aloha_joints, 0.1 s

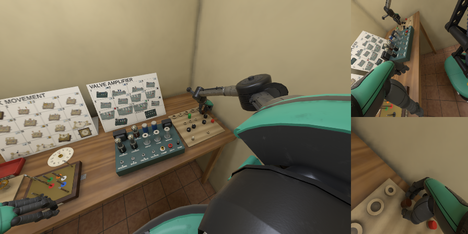R joints 76 58 -109 54 61 -62 106, 480 -618 36, 1 0 -100, -1 -100 0, 31, tips 15 24 124, 24 69 125, 7 70 125, -10 40 66, -21 39 60. L joints 100 92 -116 128 108 -50 -52, 316 243 163, 0 0 -100, -26 97 0, 96, tips 15 12 123, 21 -106 124, 4 -106 125, -13 -107 122, -28 -104 102. Torso joints 385. Base. Head -37 42. Camera 74 -50 590, 58 -45 -68, -60 -80 1
[1.740, 1.612, -2.025, 2.227, 1.891, -0.872, -0.912, 1.00, 0.015, 0.012, 0.123, 0.021, -0.106, 0.124, 0.004, -0.106, 0.125, -0.013, -0.107, 0.122, -0.028, -0.104, 0.102, 1.319, 1.016, -1.907, 0.949, 1.058, -1.086, 1.852, 0.32, 0.015, 0.024, 0.124, 0.024, 0.069, 0.125, 0.007, 0.070, 0.125, -0.010, 0.040, 0.066, -0.021, 0.039, 0.060, 0.385, 0.000, 0.000, 0.000, -0.645, 0.733]

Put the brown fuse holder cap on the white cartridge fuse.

[1.740, 1.612, -2.025, 2.227, 1.891, -0.872, -0.912, 1.00, 0.015, 0.012, 0.123, 0.021, -0.106, 0.124, 0.004, -0.106, 0.125, -0.013, -0.107, 0.122, -0.028, -0.104, 0.102, 1.315, 1.011, -1.907, 0.942, 1.058, -1.083, 1.854, 0.32, 0.015, 0.024, 0.124, 0.024, 0.069, 0.125, 0.007, 0.070, 0.125, -0.010, 0.040, 0.066, -0.021, 0.039, 0.060, 0.385, 0.000, 0.000, 0.000, -0.645, 0.732]
